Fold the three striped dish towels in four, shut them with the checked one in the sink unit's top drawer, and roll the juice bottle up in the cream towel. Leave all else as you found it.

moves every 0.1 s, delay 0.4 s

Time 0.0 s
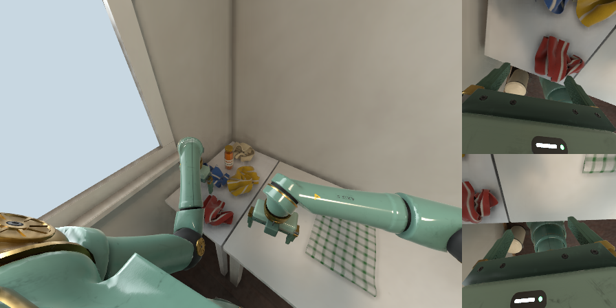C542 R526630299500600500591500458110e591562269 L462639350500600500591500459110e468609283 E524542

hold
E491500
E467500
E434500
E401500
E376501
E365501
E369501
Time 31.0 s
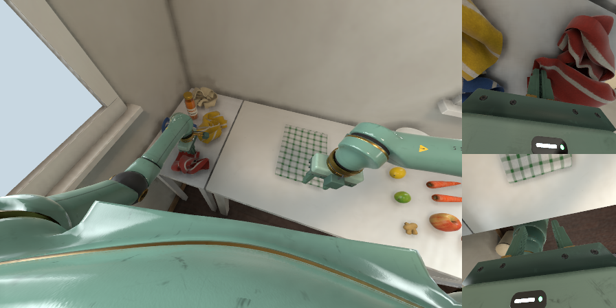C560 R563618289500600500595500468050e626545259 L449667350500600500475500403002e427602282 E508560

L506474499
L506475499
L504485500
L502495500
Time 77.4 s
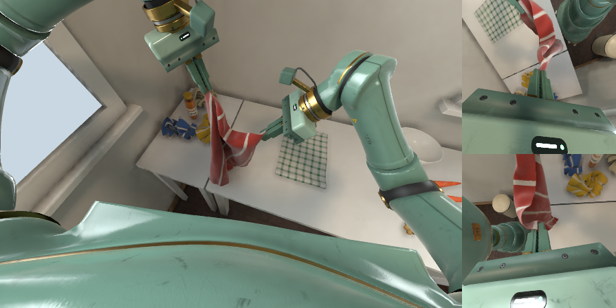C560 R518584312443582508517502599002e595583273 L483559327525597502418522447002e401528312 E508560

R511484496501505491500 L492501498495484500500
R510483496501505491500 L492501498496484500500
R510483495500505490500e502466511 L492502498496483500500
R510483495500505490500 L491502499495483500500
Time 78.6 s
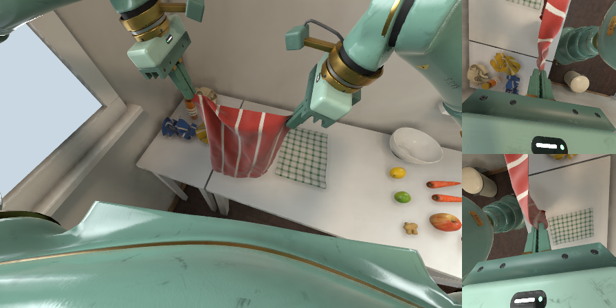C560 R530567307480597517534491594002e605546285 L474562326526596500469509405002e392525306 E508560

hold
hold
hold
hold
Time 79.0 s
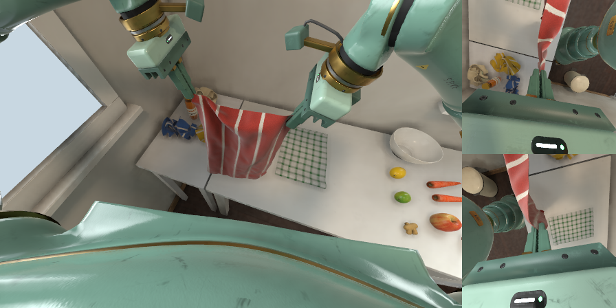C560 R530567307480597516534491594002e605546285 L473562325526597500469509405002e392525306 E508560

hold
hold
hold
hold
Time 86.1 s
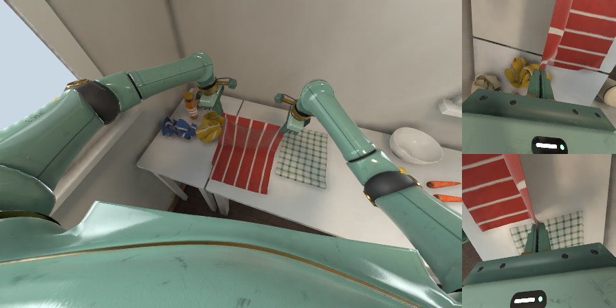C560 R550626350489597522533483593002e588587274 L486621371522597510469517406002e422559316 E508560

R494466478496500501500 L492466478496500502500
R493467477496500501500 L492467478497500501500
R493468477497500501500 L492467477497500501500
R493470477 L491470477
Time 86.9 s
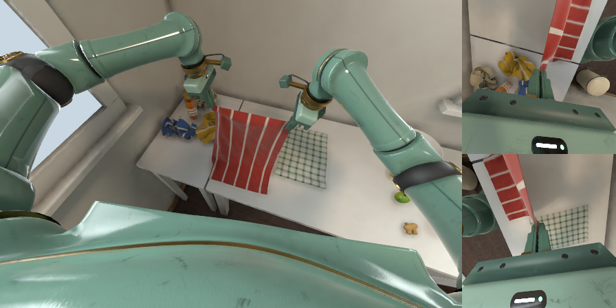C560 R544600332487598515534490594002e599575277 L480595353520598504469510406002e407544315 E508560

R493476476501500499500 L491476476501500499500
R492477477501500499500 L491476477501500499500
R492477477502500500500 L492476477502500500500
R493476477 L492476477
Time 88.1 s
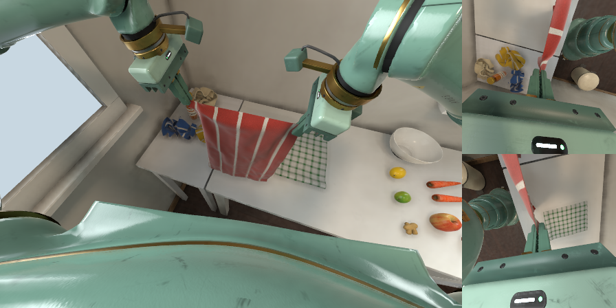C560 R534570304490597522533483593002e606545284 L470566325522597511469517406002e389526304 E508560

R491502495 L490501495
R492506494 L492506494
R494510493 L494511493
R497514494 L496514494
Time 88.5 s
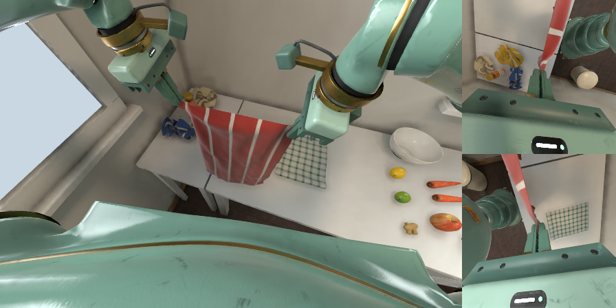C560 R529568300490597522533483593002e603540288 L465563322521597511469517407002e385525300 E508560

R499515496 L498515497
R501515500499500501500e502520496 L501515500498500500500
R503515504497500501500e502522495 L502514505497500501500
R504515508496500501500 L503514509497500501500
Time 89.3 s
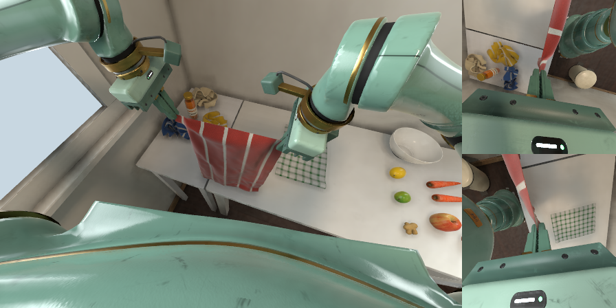C560 R526576298489597520533484593002e600549288 L462571319521597509469515406002e381531298 E508560

R508513522498500501500 L507513522499500501500
R509513524499499501500e498520492 L508513525499500501500
R510513526499500501500e496520493 L509513527499500501500
R510513527499500501500 L509513527499500501500
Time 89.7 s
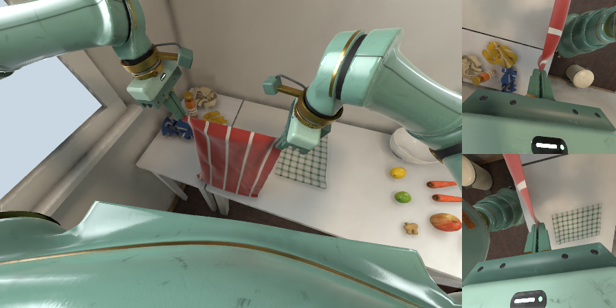C560 R528583304487598514533491594002e601556285 L464578325520598502468509406002e385533301 E508560

R510513527499500500500 L509513527499500501500
R509513527499500500500 L508513527499500500500
R509513527499500501500 L508513527499500500500
R510513527499500501500e489513500 L508513528499500501500
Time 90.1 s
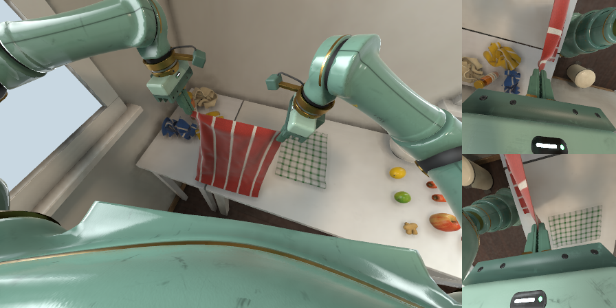C560 R531589314485598511533495594002e601564283 L467584336518598500468505405002e392537307 E508560

R510512526499500500500e488512501 L509513527499500501500
R509513524499500500500 L508513525
R507515522 L507515522500500501500
R506517518502500500500 L505517518502500500500
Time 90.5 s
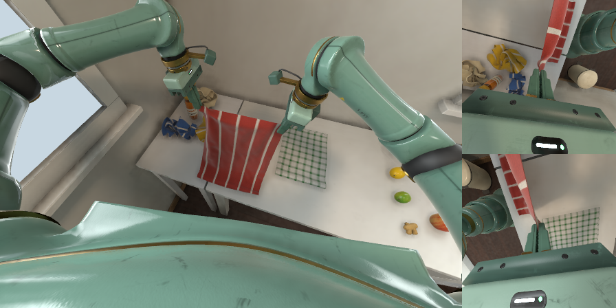C560 R535595326484598508533498594002e598569282 L472590347518598496467502405002e400540312 E508560

R506519514504500499500 L504519515504499499500
R504521510505501498500 L503520510505499499500
R503521508505501498500 L502521508505499499500
R503522507505500498500e491518490 L501522507505499498500
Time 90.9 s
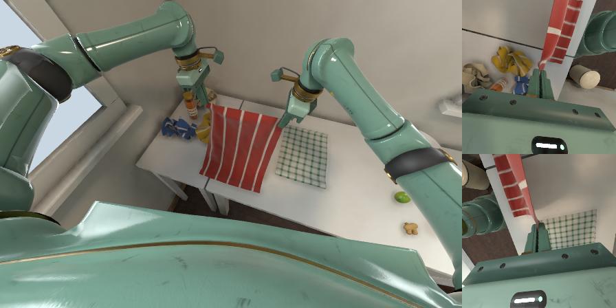C560 R539601336484599505533500595002e592574282 L475596358517598494467500406002e410544316 E508560

R503522508505500499500e491518490 L501523507505500498500
R503523508505501499500 L501523507506500499500
R503522507505501498500 L502522507506499499500
R503522507505500498500 L502521506505499499500
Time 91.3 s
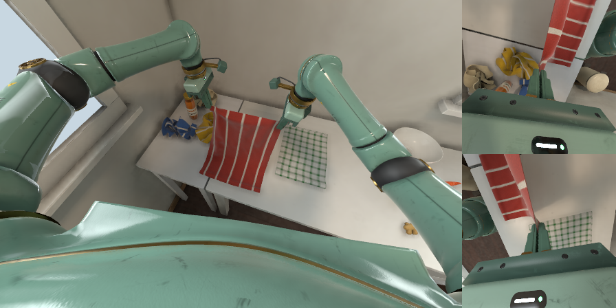C560 R541610341486598511533494594002e589580280 L477605363518598499468505405002e413550316 E508560

R503520507505500498500 L501520506504499498500
R502512505 L500512505503500499500
L500504502502500500500
hold
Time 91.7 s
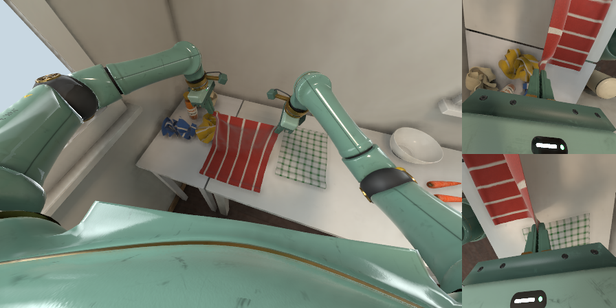C560 R542620345488598517533488593002e585587276 L478615366520598506468513406002e413556314 E508560

hold
hold
hold
hold
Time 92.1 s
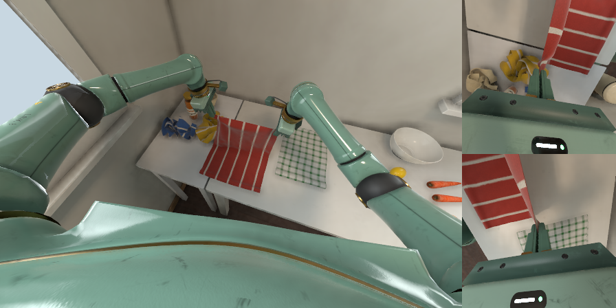C560 R543626347490597521533483593002e584589274 L479621368522597510469516406002e414559313 E508560

hold
hold
hold
R497488491 L496488491499500500500
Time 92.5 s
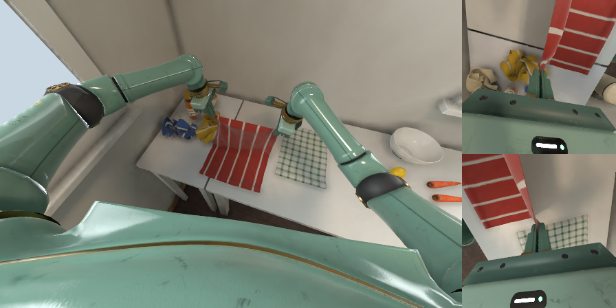C560 R543626347490597521533483593002e584589274 L478621368522597510469517406002e414559313 E508560

R494477482499500501500 L494477482
R493472477498500501500 L492472478498500501500
R493473477497500501500 L492473478497500501500
R493473479497500501500 L493473479497500501500
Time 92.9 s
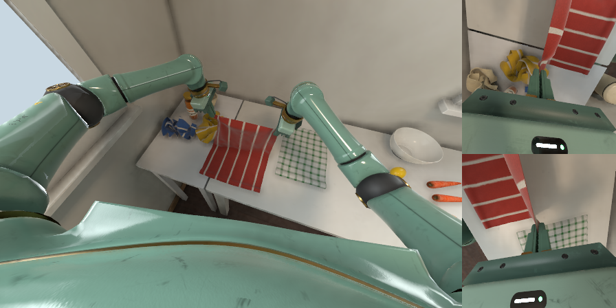C560 R542626346490597521533483593002e584589274 L478621367522597510469516406002e414559313 E508560

R493473479497500501500 L493473479497500501500
R493472478497500501500e511484507 L492472478497500501500
R493472478497500501500e511482508 L492472477497500501500
R493473478e512479509 L492473478497501501500
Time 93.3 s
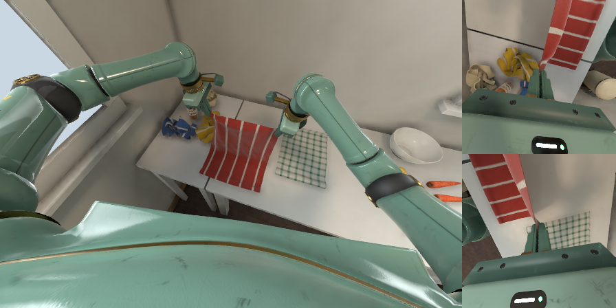C560 R539614337488597519534486593002e588587274 L475609359521597508469514406002e406554312 E508560

R493475479497499500500e512478509 L492475479497501501500
R493477480498499500500 L492477479499500501500
R493478480500500500500 L492479479
R493480479501500500500 L493481479501500500500
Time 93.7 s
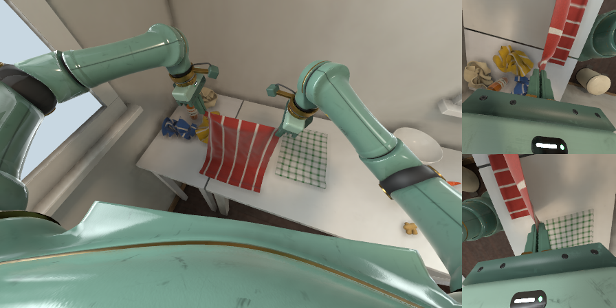C560 R536603328487598516534489593002e593580277 L472598350520598505469511406002e400547311 E508560

R493482480502500500500 L493482480
R494483481 L493483480501500500500
R494482481501500499500 L494483480502500499500
R494482480501500499500e502481508 L493483480
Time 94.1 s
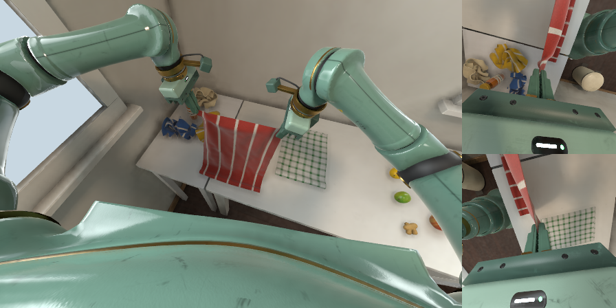C560 R533594320487598516533489594002e598572280 L469589341520598504469510406002e394542308 E508560

R493482480502500500500 L493483480501500500500
R493483481502500500500 L493483480501499500500
R494483481501501499500 L493482480502499500500
R494484482501501499500 L494483482
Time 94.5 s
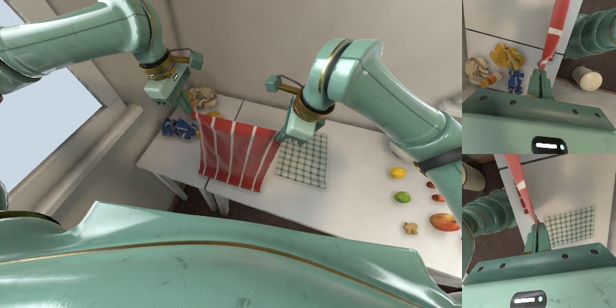C560 R531588313488598518533487593002e600564283 L467583334521598507469513406002e388538304 E508560

R495485483501500499500 L494485483501500500500
R496486487501500500500 L495487486
R496488490 L496489489
R497490492e497491504 L497490492500500500500
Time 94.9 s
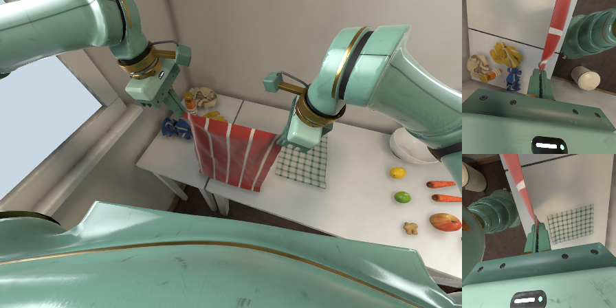C560 R528580304489597521534484593002e601555286 L463575325521597510470516406002e384533300 E508560

R498492493 L498491493
R499492494 L498492494
R499492495 L498492495
R499495496 L499495497
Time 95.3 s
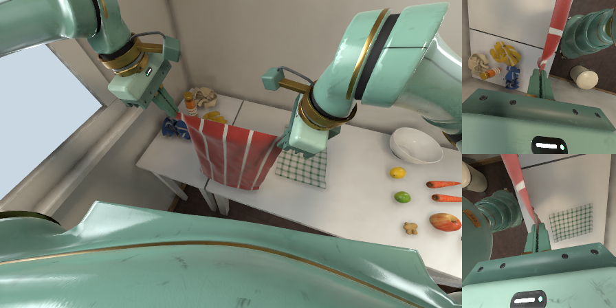C560 R526575299490597522534483592002e600546289 L462570320521597511470517406002e381530297 E508560

hold
hold
hold
L500499499
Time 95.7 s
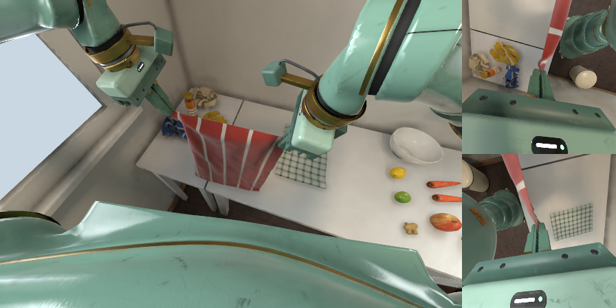C560 R525571296489597522534483593002e599542290 L461566317522597511470517406002e380528296 E508560

hold
hold
hold
hold
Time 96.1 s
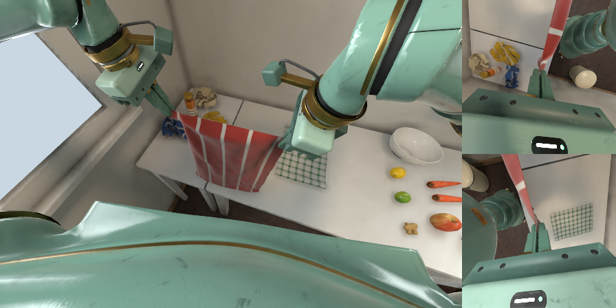C560 R525571296489597522534483593002e599542290 L461566317522597511470517406002e380528296 E508560

hold
hold
hold
hold
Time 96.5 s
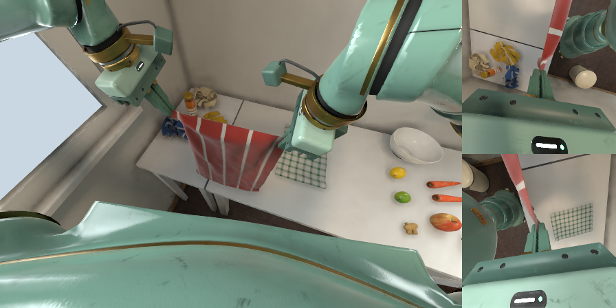C560 R525571296489597522534483593002e599542290 L461566317522597511470517406002e380528296 E508560

hold
hold
hold
hold
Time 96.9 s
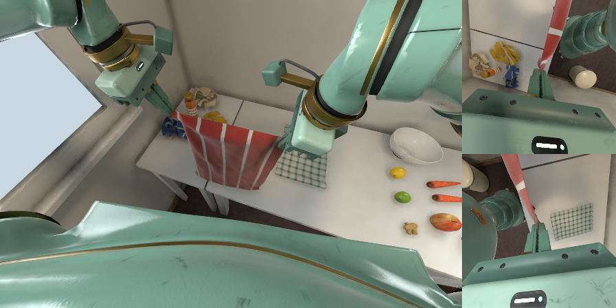C560 R525571296489597522534483593002e599542290 L461566317522597511470517406002e380528296 E508560

hold
hold
hold
hold
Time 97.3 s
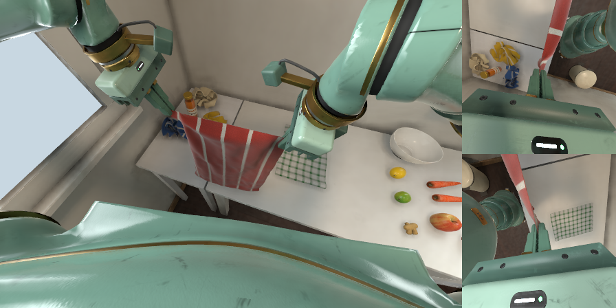C560 R525571296489597522534483593002e599542290 L461566317522597511470517406002e380528296 E508560

hold
hold
hold
hold
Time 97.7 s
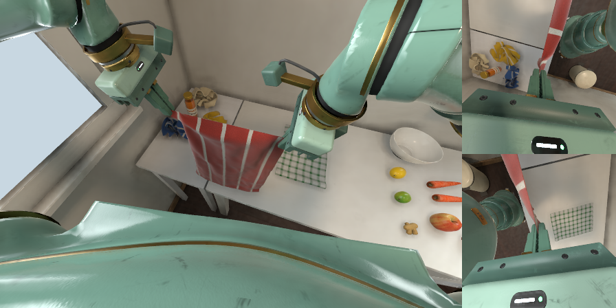C560 R525571296489597522534483593002e599542290 L461566317522597511470517406002e380528296 E508560

hold
hold
hold
hold
R497502491493499501500 L497502493496501503500
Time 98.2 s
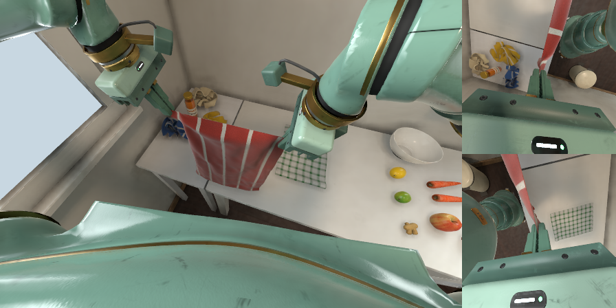C560 R525571296489597522534483593002e599542290 L461566317522597511470517406002e380528296 E508560

R495504483486499502500 L495504486492501505500
R494504480483499503500 L494504483490500506500
R494504479483499503500e498511500 L494504483490500506500
R494504479483499503500 L494504482490501507500
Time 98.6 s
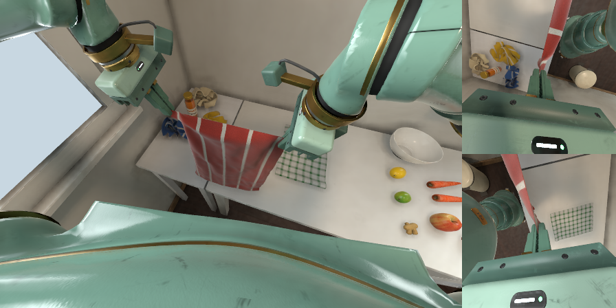C560 R525571296489597522534483593002e599542290 L461566317522597511470517406002e380528296 E508560

R494504479484498503500 L494504482490501507500
R494504479483498503500 L494504483490501507500
R494504480483499503500 L494504483490501506500
R495504481483499503500 L494505484490501506500
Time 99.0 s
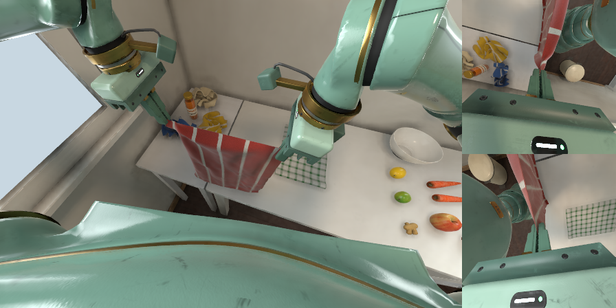C560 R523573288486599499533506594002e598545290 L459568311514599498468502405002e381526297 E508560

R496506483485499502500e498518497 L495507486491501506500
R497510488491500501500 L497510490494500504500
R498513493498500500500 L498513494497500502500
R499515497 L498515496
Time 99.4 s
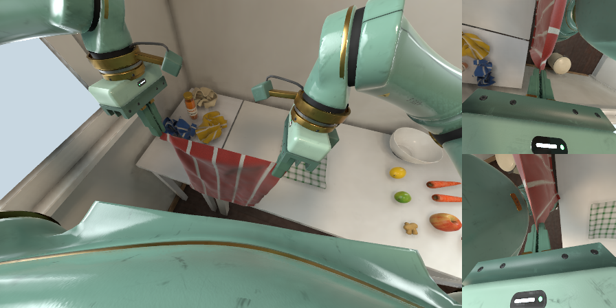C560 R520575279482595475530530591002e597549290 L456570303504598483467486407002e383524299 E508560

R500516499503500499500 L499516498499500501500
R501517500 L500516499
R501517500503500499500 L500517500499500500500
R501516501 L500516501499500500500
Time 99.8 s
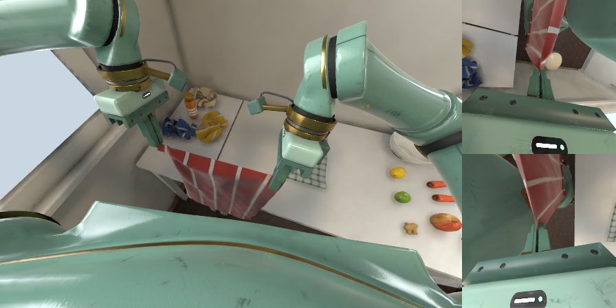C560 R518579274480590462528543586002e596556289 L455574299498597474468475409002e384526300 E508560

R502513504503500499500e500511495 L501513504
R504510510504500499500e501509495 L503509509501500500500
R505507515505501499500 L504506514503500499500
R507504519506501499500 L506503518504500498500
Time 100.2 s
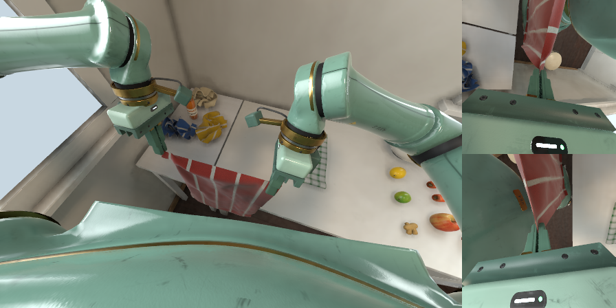C560 R518586274481592465529539587002e596561287 L454582298498596472468473409002e384530301 E508560

R507502521506500499500 L507502520504500498500
R508500521506500499500 L507501521503500498500
R508501522506500499500 L507501522503499498500
R508501522506500499500e502502498 L507500521504499498500
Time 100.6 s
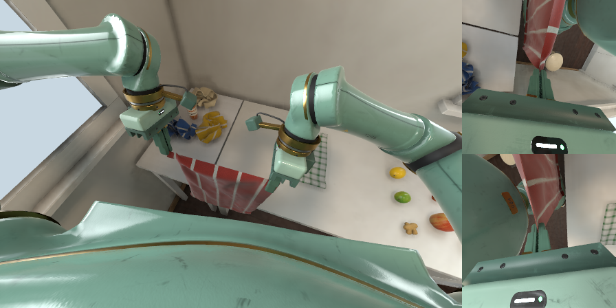C560 R520591278482594470530534589002e597565285 L456586302498596473468474409002e386533302 E508560

R508501522506501499500 L507500521504500498500
R507501521506501499500 L507501521504500498500
R507502522506500499500 L507501521504500497500
R507502521505500500500 L507502521504500497500
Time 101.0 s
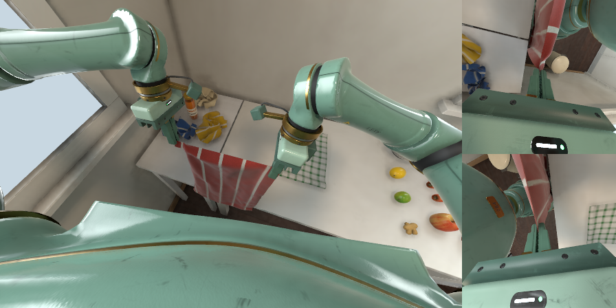C560 R523592288484596478530526592002e599563284 L459587311501597478467479408002e388534304 E508560

R508502521505501500500 L506502521503499498500
R508502521505501500500 L507502520503499498500
R507503521504500500500e499508497 L507502520503500497500
R506503520504500500500 L506502520503500497500
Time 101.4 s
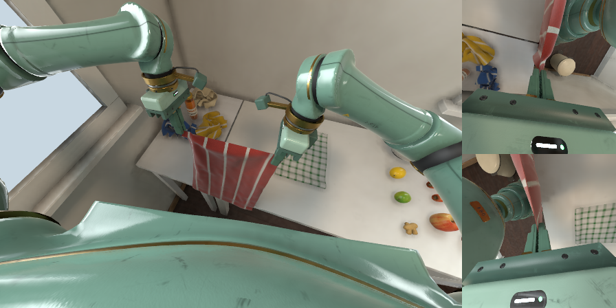C560 R526592297485598486531518593002e599564284 L462587320505598483467485407002e391536306 E508560

R506503520505500500500 L506502520503500498500
R507502520505500500500 L507502520503499498500
R507502520505501501500 L507502520503499497500
R507503521505501501500 L507503520503500497500
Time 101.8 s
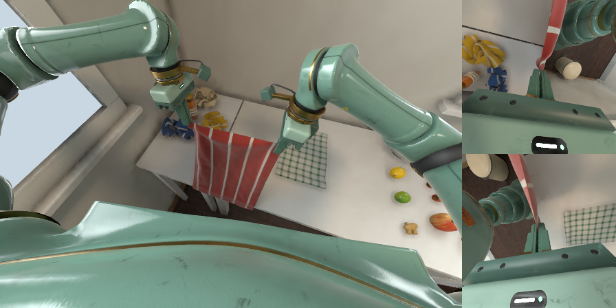C560 R529594307484598492532513594002e599565283 L465589329509599486467490406002e394538308 E508560

R507503521504500500500e495510498 L506503520503500498500
R507503520504500500500 L506502520504499498500
R506504520504501500500 L506503520504499498500
R506505519503501500500 L507504519502500498500
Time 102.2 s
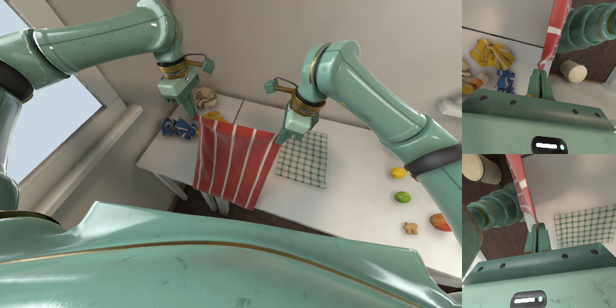C560 R532595315484599499532507595002e599568282 L468590338512599490467494406002e397540310 E508560

R506505518502500500500 L506505519
R506506517 L506506519
R506507517 L506506518
R506507517e490508501 L506506517
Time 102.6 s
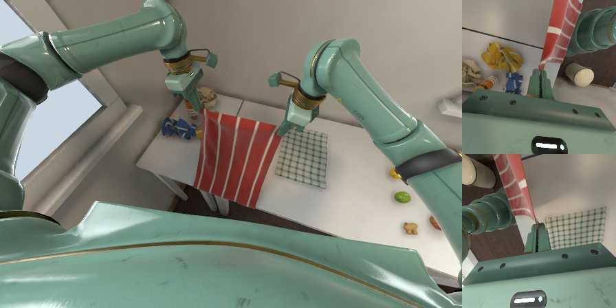C560 R535596323484599503532502595002e596571281 L471591345515599493468498405002e401542312 E508560

R506507517 L505507517
R505509516 L505509516
R505512515 L505511515
R505516512503500499500 L504515513503500500500
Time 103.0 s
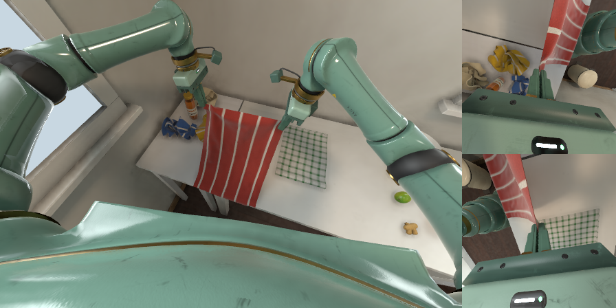C560 R538599332484599505532500595002e594573282 L474594354517598493467499406002e407544314 E508560

R503520509505501498500 L503520510506499499500
R502525507506501498500 L502524507507499498500
R502526506506500498500e489523487 L501525506506499498500
R502527506506500498500 L501527506506500498500
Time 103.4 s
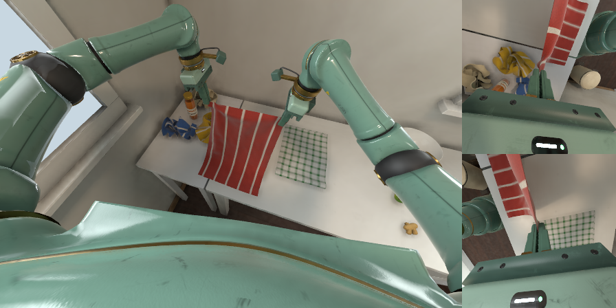C560 R540603340484599505532501595002e589576283 L476598361517598493467499406002e414546316 E508560

R502528506506501498500 L502527506507500498500
R502528506506501498500 L502527505507499498500
R502525505506500498500 L501524505506499498500
R501515503504500499500 L500515503
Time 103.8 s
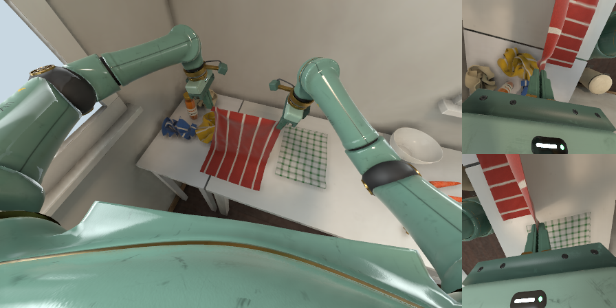C560 R542613343486598512533493594002e585584279 L478608365519598501468507405002e414553316 E508560

L500505501
hold
R501500499
hold
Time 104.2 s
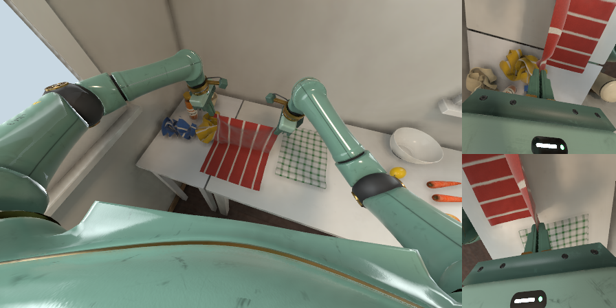C560 R543624346489597520533485593002e582590274 L478620367522597509469516406002e414560313 E508560

hold
hold
hold
hold
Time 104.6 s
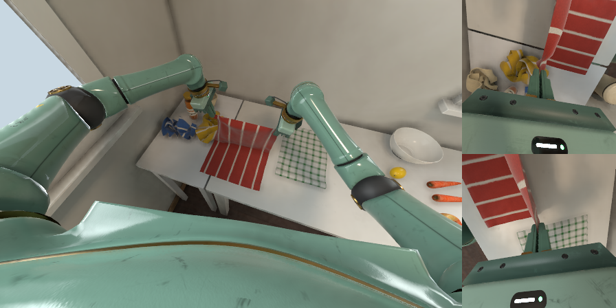C560 R543626347489597521533483593002e582591273 L478621368522597510469517406002e414561313 E508560

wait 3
R497506492502500498500 L496507492503500501500
R494514485504501497500 L493514484506499501500
R492517481505501496500 L491517480507499500500
R492516481505501496500 L491517481506499500500
R493517482505500496500 L491518481506499500500
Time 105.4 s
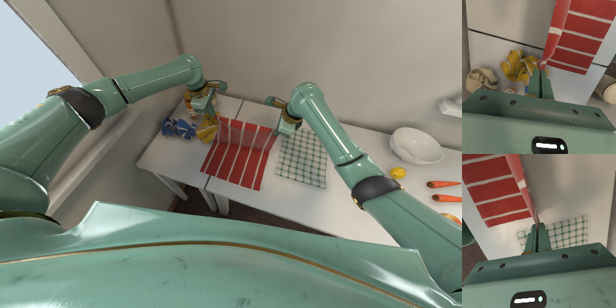C560 R543626347489597521533483593002e582591273 L478621368522597510469517406002e414561313 E508560

R494517483505500496500 L492517481506500501500
R494516482505501496500 L492517481506500501500
R494516482505501496500 L492517482506499500500
R494516483505500496500 L493517483506499500500
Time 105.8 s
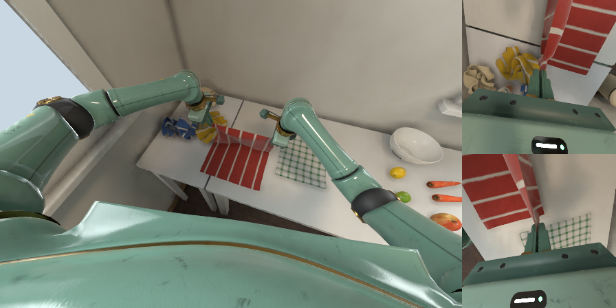C560 R540632340495596528534475591002e583596267 L475628361521596519470525408002e406564308 E508560

R494515484504500497500 L493517484505500500500
R495514485504501498500 L494517484505500499500
R496514486504501498500 L495517485505499499500
R496515485504500498500 L495517485505499499500
